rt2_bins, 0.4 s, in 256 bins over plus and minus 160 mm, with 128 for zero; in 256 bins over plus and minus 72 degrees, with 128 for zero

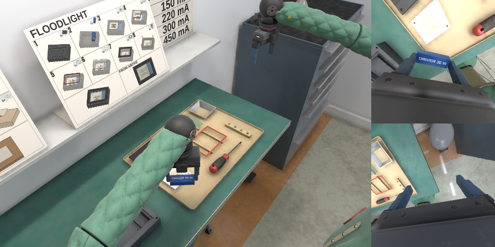R 759 -410 235, 0 0 -100, 0 -100 0, 110. L 592 194 103, 0 0 -100, -63 -77 0, 79. Camera 150 557 863, 56 -48 -68, -67 -75 -2

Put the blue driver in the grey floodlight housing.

0 128 128 128 128 128 128 0 134 164 128 128 128 191 80
